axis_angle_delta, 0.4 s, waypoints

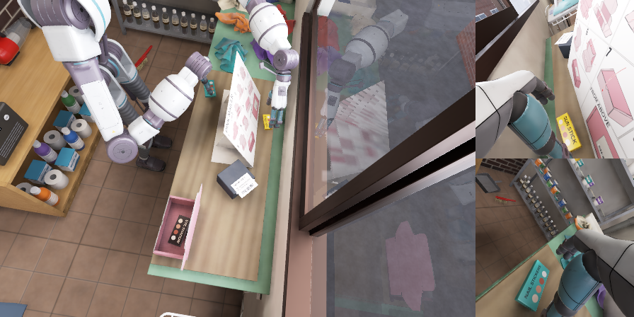R 418 30 913, 32 12 -94, -30 95 2, 119, tips 21 -18 150, 30 134 152, 5 134 152. L 742 -106 916, -5 -2 -100, -24 97 0, 109, tips 21 7 153, 29 -123 155, 6 -123 154. Base. Camera 588 -882 1949, 3 44 -90, 98 15 11

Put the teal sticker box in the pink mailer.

right position: 0.1 0.3 -6.1; rotation: -0.40 0.91 0.13 6.0; thumb: 0.0 0.1 0.0; index: 0.0 -0.1 -0.1; middle: 0.0 0.0 0.0
left position: -0.2 -0.1 -6.4; gripper: 10.9; index: 0.0 0.0 0.0; middle: 0.0 0.0 0.0
base: 0.0 0.0 0.0
